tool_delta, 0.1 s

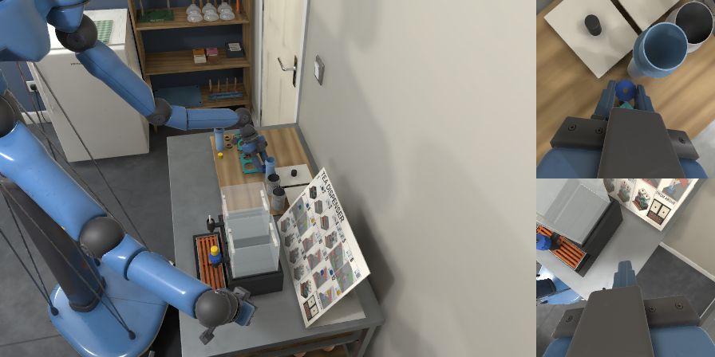R -26 994 538, 31 82 48, 84 0 -54, 0. L 13 1140 1238, 39 87 -30, -62 0 -79, 34. Base. Camera 1194, 2 70 72, 100 -3 0

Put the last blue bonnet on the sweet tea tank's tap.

R500500499500500500501 L509535468501501497495 B500500500
